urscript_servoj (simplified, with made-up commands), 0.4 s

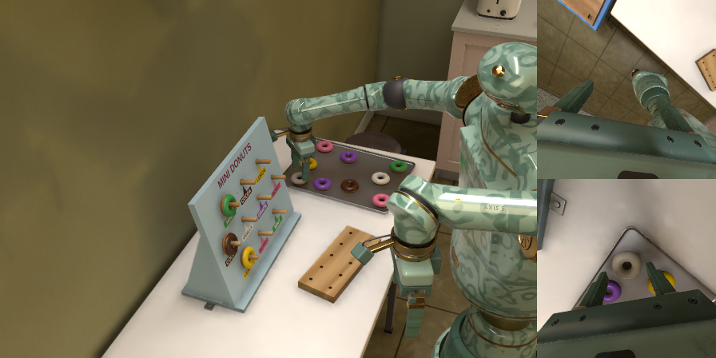R joints 54 58 -54 61 100 -92 4, 491 -531 49, 0 1 -100, 36 -93 -1, 66. L joints 11 133 6 113 164 -98 51, 359 386 434, 0 0 -100, 0 -100 0, 110. Torso joints 326. Base. Camera 567 1164 1279, 1 -80 -60, -100 1 -4
right: servoj([0.9364, 1.0088, -0.9375, 1.0569, 1.7450, -1.6068, 0.0657])
right: rq_move(102)
left: servoj([0.1934, 2.3260, 0.1009, 1.9687, 2.8579, -1.7190, 0.8832])
left: rq_move(0)
set_torso([0.326])
set_base([0.000, 0.000, 0.0000])

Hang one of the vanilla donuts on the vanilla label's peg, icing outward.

right: servoj([0.9166, 0.9478, -0.9355, 0.9546, 1.6974, -1.5364, -0.0099])
right: rq_move(101)
set_base([0.000, 0.000, 0.0002])
